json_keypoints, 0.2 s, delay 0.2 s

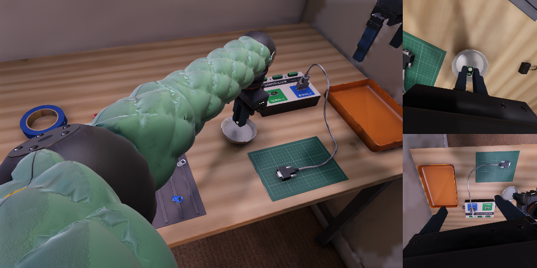R 675 -454 287, 0 0 -100, 0 100 0, 110. L 798 -218 60, 0 1 -100, 100 6 0, 14. Camera 399 159 622, 54 -35 -76, -49 -87 5
{"right": {"points": [675.6, -454.2, 407.1, 675.3, -519.0, 287.0, 675.4, -389.0, 287.2]}, "left": {"points": [798.5, -218.8, 180.3, 815.5, -217.1, 60.3, 781.4, -219.1, 60.3]}}

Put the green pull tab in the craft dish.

{"right": {"points": [675.1, -453.2, 407.6, 674.9, -518.1, 287.6, 675.1, -388.1, 287.6]}, "left": {"points": [798.4, -225.2, 154.5, 814.6, -224.0, 34.6, 783.2, -225.8, 34.5]}}
